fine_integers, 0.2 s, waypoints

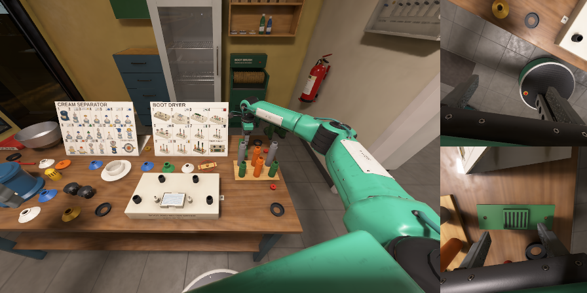R 742 -333 78, -1 1 -100, 97 -23 -1, 76. L 400 427 316, 0 0 -100, 0 -100 0, 110. Base. Head -15 42. Camera 136 -21 617, 71 -19 -67, -26 -97 0
74218,-33323,7808,-24578,-19405,11,7607,40000,42684,31590,31404,5,-32,11000,0,0,0,-2621,7335

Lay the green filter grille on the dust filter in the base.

74483,-33455,4755,-26159,-17353,-103,7661,39969,42702,31592,31407,6,-19,11000,1,-1,1,-2612,7335
